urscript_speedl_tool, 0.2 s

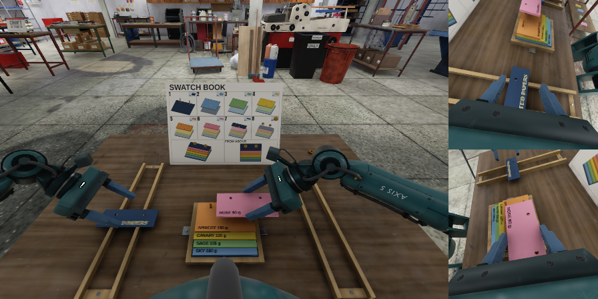R 67 395 264, -72 70 0, 0 0 100, 67. L -260 403 251, 72 70 -2, -2 -1 -100, 70. Base. Head 0 39. Camera 478, 0 64 77, 100 0 0

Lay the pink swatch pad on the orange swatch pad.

speedl(in_tool([0.119, -0.014, 0.124, 0.00, 0.00, 0.00]), a=5) # right
rq_move(125) # right
speedl(in_tool([-0.088, 0.000, -0.003, 0.00, 0.00, 0.00]), a=5) # left
rq_move(93) # left
set_base([0.000, 0.000, 0.00])
set_head([0.00, 0.00])
